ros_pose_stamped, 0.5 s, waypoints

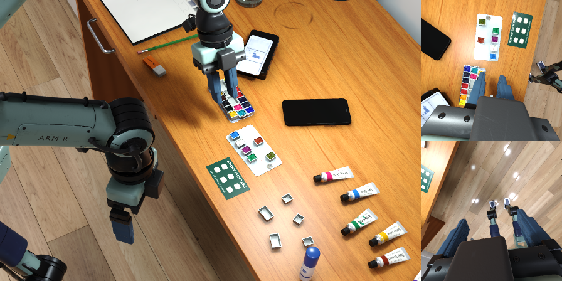R 359 54 195, 0 0 -100, 0 -100 0, 94. L 407 422 92, 25 -25 -94, -71 -70 0, 25. Camera 613 -458 1165, -15 57 -81, 96 29 3
right_pose: {position: {x: 0.3595, y: 0.0541, z: 0.1946}, orientation: {x: 1.000, y: 0.000, z: 0.000, w: 0.000}}
right_gripper: {position: 0.0940}
left_pose: {position: {x: 0.4072, y: 0.4224, z: 0.0916}, orientation: {x: 0.908, y: -0.379, z: 0.165, w: 0.069}}
left_gripper: {position: 0.0250}

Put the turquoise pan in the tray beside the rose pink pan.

finished: true
